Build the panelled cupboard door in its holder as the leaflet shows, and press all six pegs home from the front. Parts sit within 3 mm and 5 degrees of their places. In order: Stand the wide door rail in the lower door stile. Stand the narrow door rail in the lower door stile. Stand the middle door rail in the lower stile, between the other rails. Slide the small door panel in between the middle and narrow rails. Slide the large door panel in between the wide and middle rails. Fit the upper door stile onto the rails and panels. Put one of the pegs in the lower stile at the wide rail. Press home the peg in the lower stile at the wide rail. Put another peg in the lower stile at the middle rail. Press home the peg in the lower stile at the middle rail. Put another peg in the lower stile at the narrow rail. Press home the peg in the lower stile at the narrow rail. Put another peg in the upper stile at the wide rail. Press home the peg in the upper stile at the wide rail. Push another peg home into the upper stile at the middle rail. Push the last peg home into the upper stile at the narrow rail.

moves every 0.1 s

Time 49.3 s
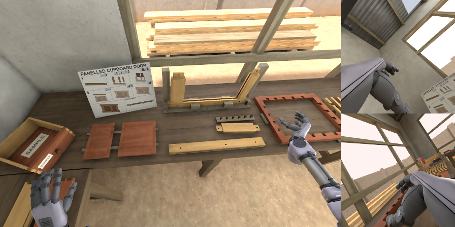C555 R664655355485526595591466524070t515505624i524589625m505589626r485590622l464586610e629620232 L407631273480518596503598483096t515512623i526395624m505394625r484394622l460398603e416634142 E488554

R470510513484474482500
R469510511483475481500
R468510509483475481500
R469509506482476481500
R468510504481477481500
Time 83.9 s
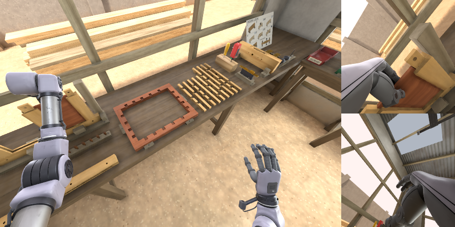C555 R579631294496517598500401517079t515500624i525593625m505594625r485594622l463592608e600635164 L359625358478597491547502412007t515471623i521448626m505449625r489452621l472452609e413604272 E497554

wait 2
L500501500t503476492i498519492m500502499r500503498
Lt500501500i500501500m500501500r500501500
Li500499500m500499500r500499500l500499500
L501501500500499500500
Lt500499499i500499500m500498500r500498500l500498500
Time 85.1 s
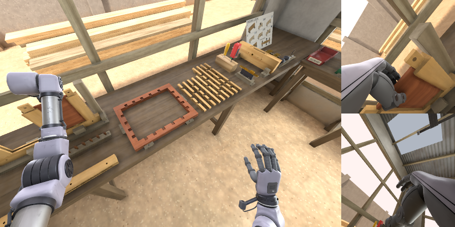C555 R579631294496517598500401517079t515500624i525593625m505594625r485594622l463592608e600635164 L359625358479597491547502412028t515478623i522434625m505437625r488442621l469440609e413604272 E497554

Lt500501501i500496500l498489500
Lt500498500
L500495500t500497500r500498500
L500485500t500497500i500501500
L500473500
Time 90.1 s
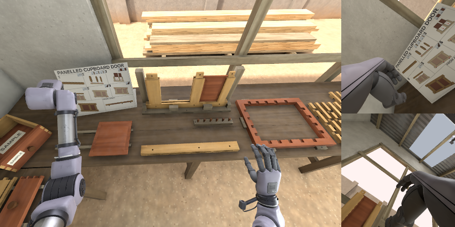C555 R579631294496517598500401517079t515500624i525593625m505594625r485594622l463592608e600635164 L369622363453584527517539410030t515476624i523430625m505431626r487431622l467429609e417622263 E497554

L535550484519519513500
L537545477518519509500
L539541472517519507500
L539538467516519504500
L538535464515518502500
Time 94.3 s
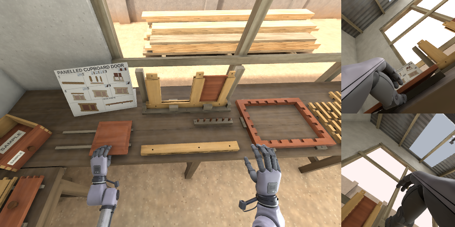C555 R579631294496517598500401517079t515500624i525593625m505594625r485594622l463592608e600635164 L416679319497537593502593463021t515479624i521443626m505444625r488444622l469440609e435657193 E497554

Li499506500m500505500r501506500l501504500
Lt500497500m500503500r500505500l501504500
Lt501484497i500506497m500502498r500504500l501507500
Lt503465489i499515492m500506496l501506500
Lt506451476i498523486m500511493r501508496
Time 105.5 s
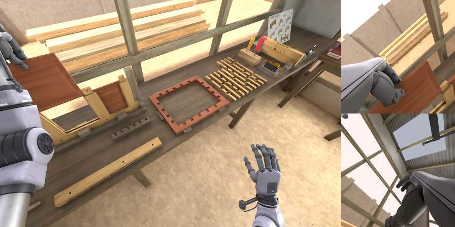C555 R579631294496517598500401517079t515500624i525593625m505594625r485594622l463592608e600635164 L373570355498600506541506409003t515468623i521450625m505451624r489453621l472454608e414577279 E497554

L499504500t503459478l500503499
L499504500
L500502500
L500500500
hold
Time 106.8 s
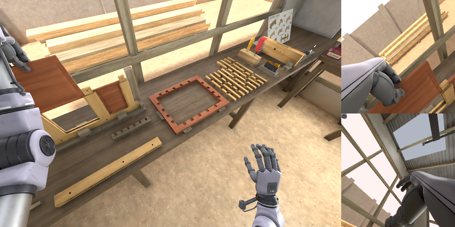C555 R579631294496517598500401517079t515500624i525593625m505594625r485594622l463592608e600635164 L373572355498600506541506409003t515468623i521450625m505451624r489453621l472455608e413579279 E497554

L500507500l500504498
L500517500
L500526500
L499530500l499503499
L499535500
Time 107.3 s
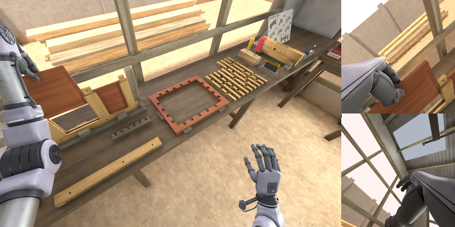C555 R579631294496517598500401517079t515500624i525593625m505594625r485594622l463592608e600635164 L372585355498600506541506409003t515468623i521450625m505451624r489453621l472455608e412588277 E497554

L500539500
L500541500
L500539501
L499537501l499503498
L499534500t503459478l499503498
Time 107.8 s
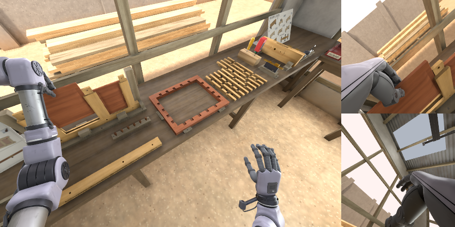C555 R579631294496517598500401517079t515500624i525593625m505594625r485594622l463592608e600635164 L372607355498600506541506409003t515468623i521450625m505451624r489453621l472455607e411605270 E497554

L500530499l499503499
L500526500l499502499
L500522501l499502499
L499517501l499502499
L500512500l499502499
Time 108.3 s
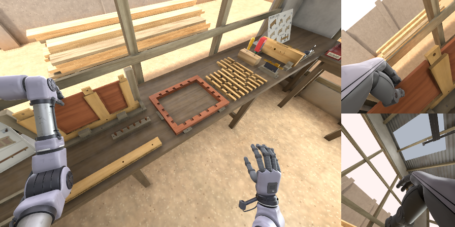C555 R579631294496517598500401517079t515500624i525593625m505594625r485594622l463592608e600635164 L373620355498600506541506409003t515468623i521450625m505451624r489453621l472455607e411613266 E497554

L500508500l499502499
Ll499502499
L499500501l499501499
Ll499501499
Ll499501500
L500500500t502466485i498521488m500506496r500504498l499500500
Lt500488497i499508497m500502499r500501499
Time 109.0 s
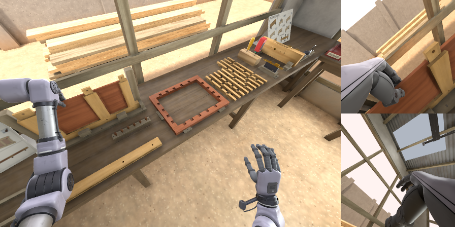C555 R579631294496517598500401517079t515500624i525593625m505594625r485594622l463592608e600635164 L373622355497600506541506409003t515468623i521450625m505451624r489453621l472454607e411615265 E497554

Lt500501500i500499500m500499500r500499500
Ll500499500
Li500499500m500499500r500499500
Lt500500499m500499500r500499500l500498500
Lt500502499i500497500m500497500r500497500l499497500
Lt500505500i501491499m500491500r499491500l498491501
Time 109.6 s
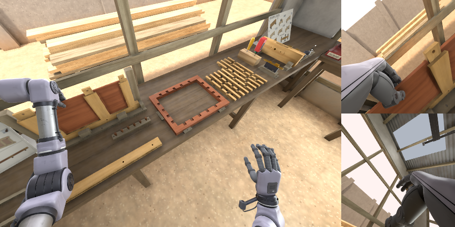C555 R579631294496517598500401517079t515500624i525593625m505594625r485594622l463592608e600635164 L373622355498600506541506409009t515472623i521447625m505448624r489450621l472452607e411615265 E497554

Lt500507501i501486500m500486501r499489500l497487502
Lt500508501i501486500m500485501r499487500l497484502
Lt500504501r499489500
Lt500500501r499491501l498491501
L500498500t500497501l499494500
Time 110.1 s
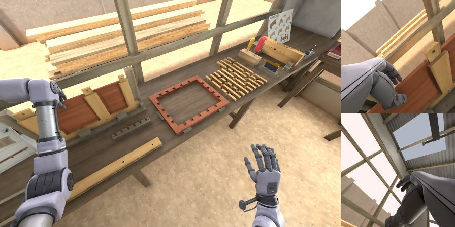C555 R579631294496517598500401517079t515500624i525593625m505594625r485594622l463592608e600635164 L373622355498600506541506409033t515479624i522431625m505431625r487433621l468433609e411615265 E497554

L500492500
L500484500t500498500r500499500
L499477500
L499471500
L500468500t500499500
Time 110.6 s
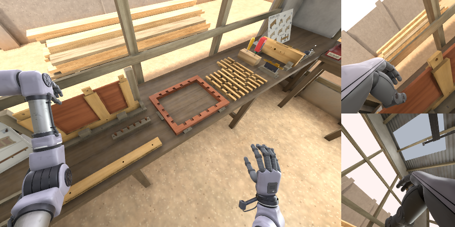C555 R579631294496517598500401517079t515500624i525593625m505594625r485594622l463592608e600635164 L372613355498600506541506409031t515476625i522431625m505431625r487431622l467430609e410610268 E497554

L501468501
L500472500
L500476500
L500487500
hold
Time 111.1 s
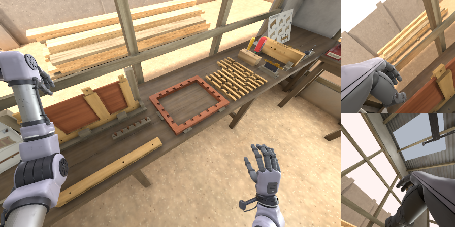C555 R579631294496517598500401517079t515500624i525593625m505594625r485594622l463592608e600635164 L373600355498600506541506409030t515476625i522431625m505431625r487431622l467429609e411601272 E497554

hold
hold
hold
B500500501
B500501508
B499502520
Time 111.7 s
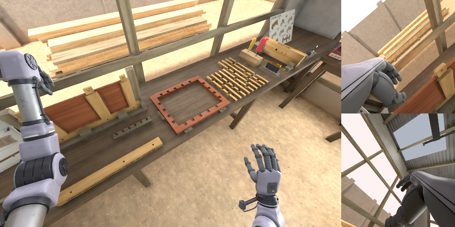C555 R579631294496517598500401517079t515500624i525593625m505594625r485594622l463592608e600635164 L373600355498600506541506409030t515476625i522431625m505431625r487431622l467429609e412601273 E497554

B499503535
B499504549
B499505561
B498506569
B498506572
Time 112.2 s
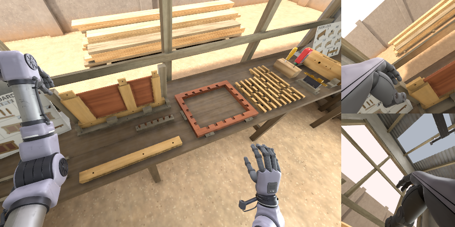C555 R579631294496517598500401517079t515500624i525593625m505594625r485594622l463592608e599635162 L373600355498600506541506409030t515476625i522431625m505431625r487431622l467429609e414601275 E497554

B498506574
B498506571
B498505568
B498505559
B499504549
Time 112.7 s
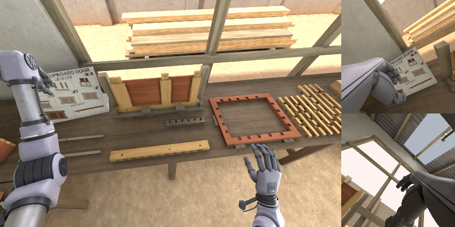C555 R579631294496517598500401517079t515500624i525593625m505594625r485594622l463592608e599635163 L372600355498600506541506409030t515476625i522431625m505431625r487431622l467429609e413601274 E497554

B499503536
B499502522
L501500500
hold
hold
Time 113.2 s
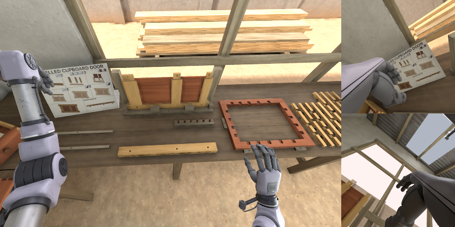C555 R579631294496517598500401517079t515500624i525593625m505594625r485594622l463592608e600635164 L373600355498600506541506409030t515476625i522431625m505431625r487431622l467429609e411601272 E497554

hold
hold
R494505506497497497500t500503501i500499500l500499500 L506510498499501501500m500499500
R488511514495494493500t500506501i500495500m500496500r500497500l501496501 L514521496498503502500t500504500i500496500m500496500r500496500l499497500
R484517521492492490500t500506500i499495500m500495500r500496500l501495501 L522531493496505503500t500508500i501493500m500493500r499493500l499493500
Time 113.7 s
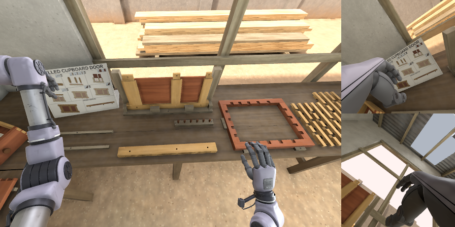C555 R576634298492522597492403522072t515504625i524590625m505592625r485592622l464586610e598637166 L376606354496600504539505408034t515477625i523429625m505428625r487428622l467428609e412605271 E497554

R481521525488491489500i499495500m500495500r500496500e484519519 L526536491496506504500t500510500i501490500m500490500r499490500l498492500
R480524528484491488500t500503500i500496500m500495500r500496500l500501499e482520524 L530542489496506504500t500511500i501489501m500489500r499489500l498490500
R482527529482493488500t500506500i500496500m500498500r500495500 L533545486496507503500t500509500i501491501m500491500r499491500l498491500
R485528530479495489500t501521498i499488499m500494499 L534547483497507502500i501495500
R488527529477497491500t500502500i500498500m500499500r500499500 L534546482498508501500
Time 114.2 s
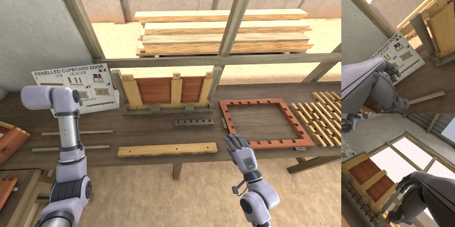C555 R566649313488554583469418549049t516518624i523580625m505584625r486586622l465582611e588648179 L393629346489599499527502404060t515491625i524416626m505415626r486415622l464414609e421625262 E497554

R493526525476501493500t500495500i500502500r500499500 L534544480498507500500
R495523522476503495500l499503499 L534542479498507500500i500499500
R497522520474506498500i500503500l499504499 L535543477499507499500
R498520517474508499500 L534541476499506498500
R498519513474510500500 L533540474499506497500
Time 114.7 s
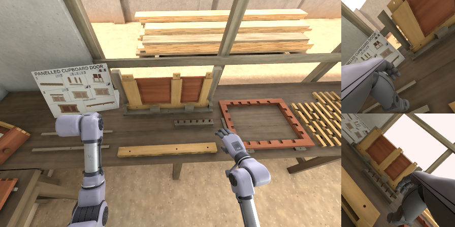C555 R565663323497586551472451582061t515509624i524585625m505585625r486585622l464584610e572656200 L411651334490600498514500401062t515491625i524415626m505415625r486415622l464414609e433643245 E497554

R497518510473511501500 L533539473500506496500
R496515506475511502500 L531535474500505496500
R496513504478510501500 L528531476500504496500
R496511502481509501500 L524526478500503496500
R495509500484508500500 L519521481500503496500
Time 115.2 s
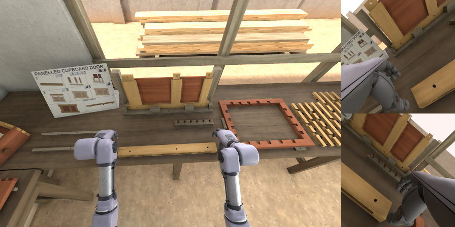C555 R563671324499599512490488599061t515509624i524585625m505585625r486585622l464585610e558656219 L426668321497600499507500400062t515491625i524415626m505415625r486415622l464414609e444653227 E497554

R496507499487506500500 L516517485500502496500
R496506498490504500500 L512513488500501497500
R498504499494502500500 L507507493
hold
hold
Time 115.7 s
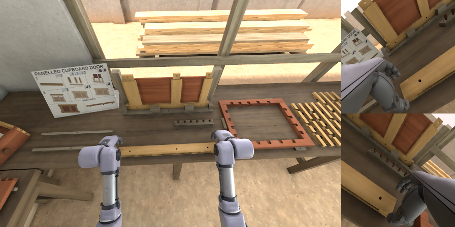C555 R562673323500600500495500600061t515509624i524585625m505585625r486585622l464585610e554655225 L431672316500600500505500400062t515491625i524415626m505415625r486415622l464414609e448655220 E497554

hold
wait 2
L501500500
R501500500
hold
hold
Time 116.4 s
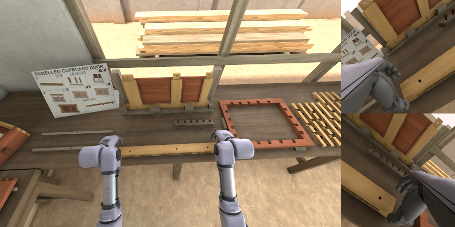C555 R562673323500600500495500600061t515509624i524585625m505585625r486585622l464585610e554655225 L431672316500600499505499400062t515491625i524415626m505415625r486415622l464414609e448655221 E497554

hold
R499507500 L500507500
R499514499 L500515500
R500519499 L500519499
R500518499 L499518500
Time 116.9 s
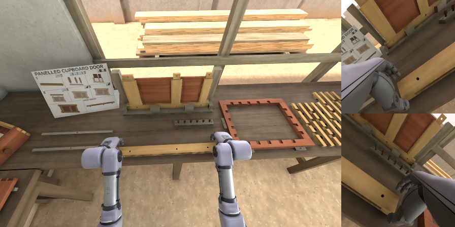C555 R562678323500600500495500600061t515509624i524585625m505585625r486585622l464585610e554655223 L431678316500600499505499400062t515491625i524415626m505415625r486415622l464414609e448655219 E497554

R500515500 L500515501
R500512501 L500512500
R500507500 L500507499
L500502500
hold
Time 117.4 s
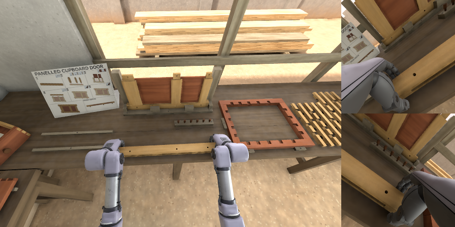C555 R562683323500600500495500600061t515509624i524585625m505585625r486585622l464585610e554656222 L431683316500600499505499400062t515491625i524415626m505415625r486415622l464414609e448656217 E497554

hold
hold
hold
Rt500504500i500496500m500496500r500497500l500500499 Lt500497500i500503500m500504500r500503500l501504500
Rt500506500i499495500m500495500r500495500l500499499 Lt500496500i500505500m500505500r500505500l501506500
Ri499495500m500495500l500499499 Lt500496500m500505500l501506500
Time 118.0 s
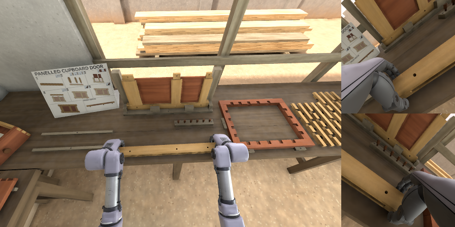C555 R562683323500600500495500600053t515513624i524581625m505582626r486582622l465581611e554656222 L431683317500600499505499400055t515489625i524418626m505419626r486418622l465419609e448656217 E497554

Rt500504500i500495500m500495500r500495500l500501498 Lt500496500i500505500m500505500r500505500l501506500
Rt500504500i500495500m500495500r500495500l499503498 Lt500496500i500505500m500505500r500505500l501506500
Ri500495500m500495500r500495500 Lt500496500i500505500m500500499r500505500l501506500
Rt499500500i500499500m500499500r500494500l500499499 Lt500496500i499505500m500498500r500505500l501506500
Rt501520497i499491499m500495499l501494500 Lt500491499i500505499m500504499r500505500l501502500
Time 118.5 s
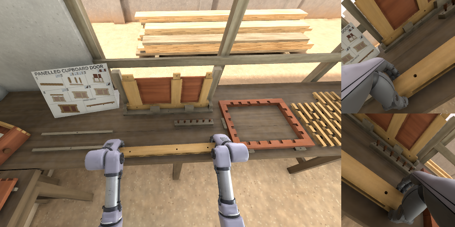C555 R562683323500600500495500600048t515515624i523577625m505577626r487574622l465582609e554656222 L431683317500600499505499400048t515485625i523423626m505421625r487426622l467428609e448656217 E497554

Rt503540488i499481496m500490497l502491500 Lt502471493i499515497m500510498
Rt506551478i498473492m500485495 Lt505454483i498525493m500515496
R500497501t506548479l501496500 L500497500t506450479i498528492m500515496
R500491501t506549478i497469491m500481494r500498500l501496500 L500491501t506450478i497531491m500518495r500501500l500501500
R500482502501500500500m500480494r500497500l501496500 L500482502501501500500m500519495r500503500l501503500
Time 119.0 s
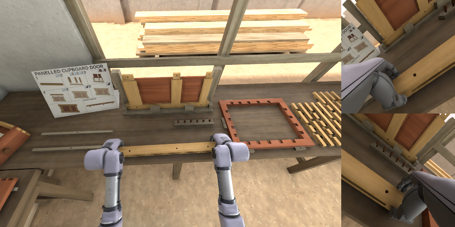C555 R562681323500600500496500600043t515520624i523578625m505579626r487571622l467572609e554656222 L431680317500600500505500400043t515481624i523423626m505422625r487429622l467428609e448656218 E497554

R500474503503500500500 L500474503503501500500i497532490
R500466504506500500500 L499465504506500500500
R500459506510500501500 L500459506510500500500
R500454509513500501500 L500454510514500501500
R501453512516500501500 L500454513516501501500
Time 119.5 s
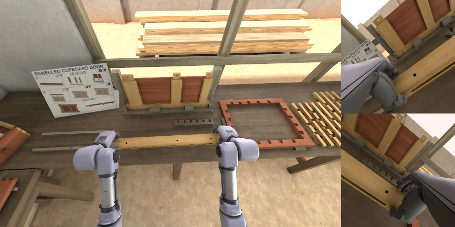C555 R562660327499599517496483598043t514520624i523578625m505579626r487569622l467570609e554655225 L431660321499598517505517402043t515481624i523423626m505422626r487431622l467431609e449655220 E497554

R501452515519500501500 L500453516519501501500
R500454518521500501500 L499455518520500501500
R500455521523500501500 L500455521522500501500
R501457523524500501500 L500456524524501501500
R501459525525500501500 L500459526525501501500
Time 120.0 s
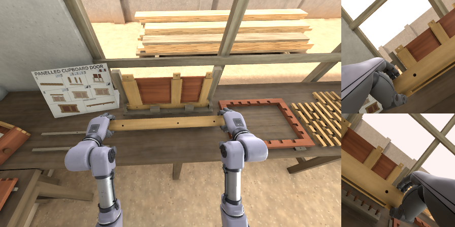C555 R562636339497584554497446584043t514520624i523578625m505579626r487569622l467570609e554655227 L431636333498584554504554416043t515481624i523423626m505422626r487431622l467431609e450654223 E497554

R500461526525500501500 L499462527525500501500
R500463529526500501500 L499464530526500502500
R501465532526500501500 L500465533527500502500
R501468535526500501500 L500468535526500501500
R500470537526500500500 L499470537525500501500
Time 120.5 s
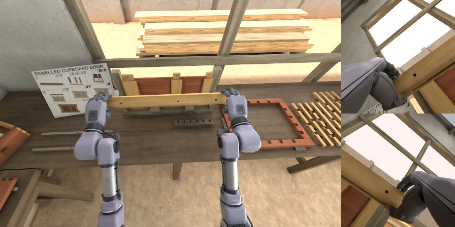C555 R562616356496550586498414550043t514520624i523578625m505579626r487569622l467570609e555653233 L431616351496551586503586449043t515481624i523423626m505422626r487431622l467431609e450652228 E497554

R500472539525500500500 L499472539524500501500
R500474542524499501500t507548478 L499474543524500501500
R500479543520499501500 L500479544521500501500
R501483545518500501500 L499483546518500501500
R500488544515501501500 L499488544515500501500
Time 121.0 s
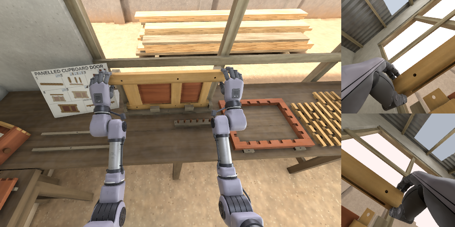C555 R562603379496514599500401514043t515520624i523578625m505579626r487569622l467570609e556644250 L431603374496514599502599486043t515481624i523423626m505422626r487431622l467431609e448644246 E497554

R499493540512501501500 L499493540512500501500
R500499535509500500500 L499500535508500501500
R500503529506500500500 L499503529505500501500
R501505522504500500500 L500505522504500501500
R500506516503500500500 L499506516503500500500
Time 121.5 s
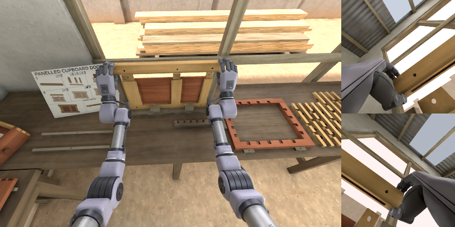C555 R562603395496501600500400501043t515520624i523578625m505579626r487569622l467570609e555630267 L431603390496501600500600499043t515481624i523423626m505422626r487431622l467431609e446629263 E497554

R500504509 L499505510
R500501504 L499502504500500501500
R501501501500500500500 L500501500500500501500
R501500500
hold
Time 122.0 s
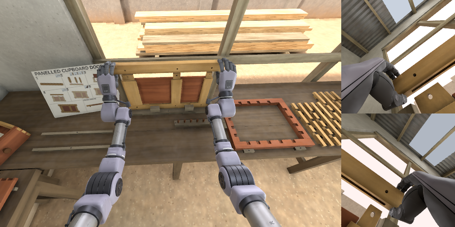C555 R562604397496500600500400500043t515520624i523578625m505579626r487569622l467570609e555626271 L431604392496500600500600500043t515481624i523423626m505422626r487431622l467431609e446626266 E497554

R500499500 L499500501
R500502500 L499502501
R500503500501500500500 L500503500
R501503500 L500504500501500500500
R501504500 L500504501
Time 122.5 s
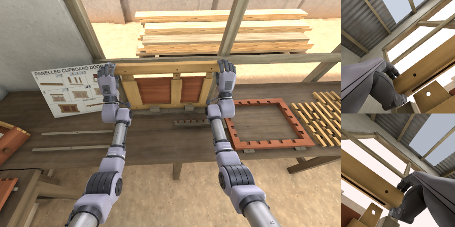C555 R562605397496499600500400499043t515520624i523578625m505579626r487569622l467570609e555626271 L431606392496499600501600501043t515481624i523423626m505422626r487431622l467431609e446626266 E497554

R500505500 L500504501
R500505501 L499505500
R500505501 L499505500
R501505500 L500505501
R501504500 L500504501
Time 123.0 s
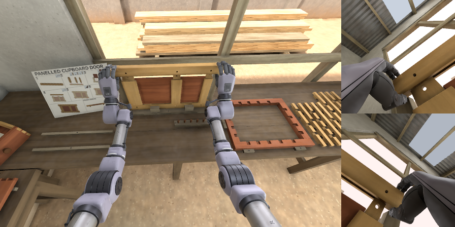C555 R562608397496499600500400499043t515520624i523578625m505579626r487569622l467570609e555626271 L431608392496499600501600501043t515481624i523423626m505422626r487431622l467431609e446625266 E497554

R501505501 L500505500
R500505501 L500505500
R500505500 L499506500
R500505500 L499505501
R500506501 L500505501
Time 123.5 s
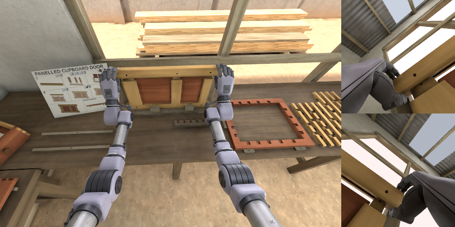C555 R562611397496499600500400499043t515520624i523578625m505579626r487569622l467570609e555625271 L431611392496499600501600501043t515481624i523423626m505422626r487431622l467431609e446624267 E497554

R501505501t508548478 L500505500
R501505501 L500505500
R500505500 L500506500t507452478m500520494
R500505500 L499505501
R500505501 L499505501
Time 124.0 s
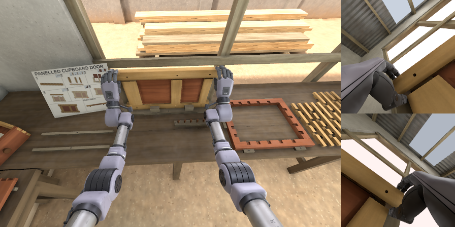C555 R562614397496499600500400499043t516520624i523578625m505579626r487569622l467570609e555624272 L431614392496499600501600501043t515481624i523423626m505422626r487431622l467431609e446623268 E497554

R500505501 L500505501
R500504501 L500505500
R500504500 L500504500
hold
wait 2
L500500500
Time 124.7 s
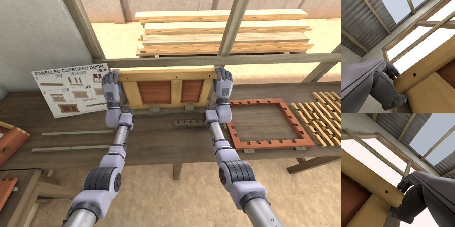C555 R562616397496499600500400499043t516520624i523578625m505579626r487569622l467570609e555622273 L431616392496499600500600501043t515480624i523422626m505422626r487431622l467431609e446622269 E497554

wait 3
Rt504531490i498480496m500488497 Lt504469491i498520496m500513497
Rt501506499i500497500m500498500 Lt501494500i500504500m500502500
Rt500499500i500501500m500501500l500501500 Lt500501500i500499500m500499500l500499500
Rr500501500 Lr500499500
Ri500501500m500501500r500502500l500502500 Lt500500499i500499500r500498500l500498500
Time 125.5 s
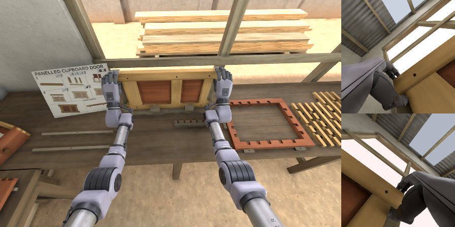C555 R562616397496499600500400499048t515517624i523580626m505580626r487570622l467571609e555622273 L431616392496499600500600501048t515483624i523420626m505420626r487431622l467430609e446622268 E497554

Rt500501500i500501500m500501500r500503500 Lm500499500r500497500
Rt500498500i500504500m500504500r500505500l499504500 Lt500503500i500497500m500496500r500495500l499496500
Rt500492500i501507500m500507500r499510500l498510500 Lt500508500i501493500m500493500r499490500l498491500
Rt500487500i501509500m500509500r499513500l497512500 Lt500511500i501490499m500491499r499487500l498489500
Rt500492500i501505500m500505500 Lt500507500i501494499m500494499r499489500l498489500
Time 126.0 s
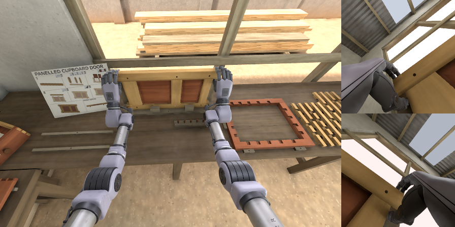C555 R562616397496499600500400499062t515510625i524587626m505587626r486580622l465581610e554622273 L431616392496499600500600501062t515490624i524413626m505413626r486420622l465421609e446622268 E497554

Rt500498500l499505500 Li500499499m500499499
Ri500499500m500498500 Lt500499500i500502500m500502500r500498500
Ri500498500 Li500503500m500503500
Ri500497500m500497500 Li500503500m500503500
Ri500497500
hold
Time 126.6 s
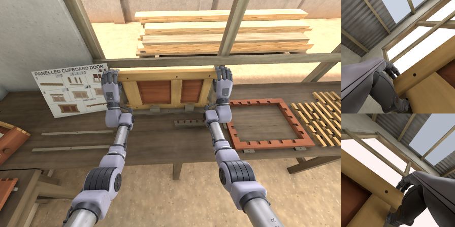C555 R562616397496499600500400499063t516508625i524586626m505586626r486585622l464586609e554622273 L431616392496499600500600501062t515492624i524415625m505414625r486414622l464414609e446622268 E497554

R501500499 L500500499
R501501495 L500501497
R501501489 L501502495
R501500482 L501501492
R501499475 L501500489
